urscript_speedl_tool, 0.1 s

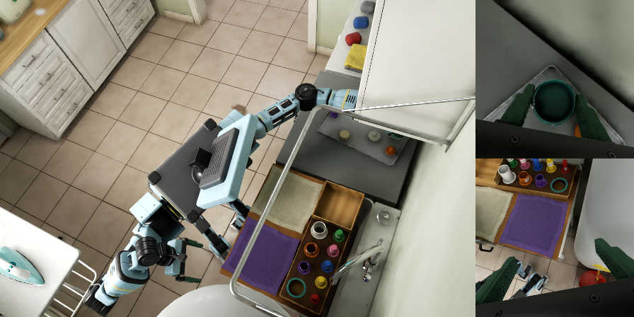R -343 1279 306, 58 82 0, 0 0 -100, 110. L 500 1525 930, 57 82 1, 2 0 -100, 57. Base. Camera 1596, -14 87 48, 99 16 0

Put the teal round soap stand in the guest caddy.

speedl(in_tool([0.000, 0.000, 0.000, 0.00, 0.00, 0.00]), a=5) # right
rq_move(0) # right
speedl(in_tool([-0.024, 0.081, -0.164, -0.08, -0.01, 0.11]), a=5) # left
rq_move(134) # left
set_base([0.000, 0.000, 0.00])
